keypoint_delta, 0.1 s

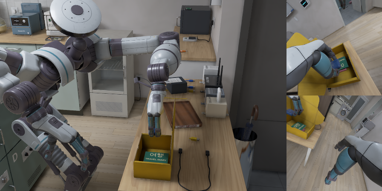R -260 607 817, 0 100 0, 95 0 -31, 119, tips 21 -14 152, 30 130 154, 6 130 155. L 43 677 1119, 1 100 0, 1 0 100, 38, tips 22 -28 153, 31 -86 154, 6 -87 155. Base. Camera 820, 0 42 91, 100 0 0

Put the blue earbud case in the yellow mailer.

R500500500500500500500500500 L499512466503501483493500514t502477494i499516496m500509498
